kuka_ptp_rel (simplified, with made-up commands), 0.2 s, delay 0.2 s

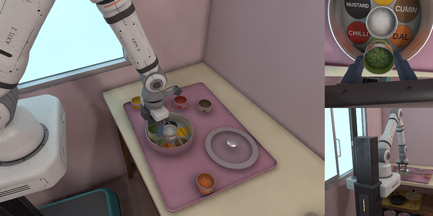R joints 1 35 126 0 20 -14, 476 -4 81, -1 0 -100, 24 -97 0, 55. Torso joints 562. Base. Camera 340 -521 680, 22 70 -68, 95 -32 -2

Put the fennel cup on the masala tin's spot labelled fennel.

PTP_REL {A1 -0.05, A2 1.52, A3 -0.10, A4 0.00, A5 -1.43, A6 0.06}
GRIP(50.4)
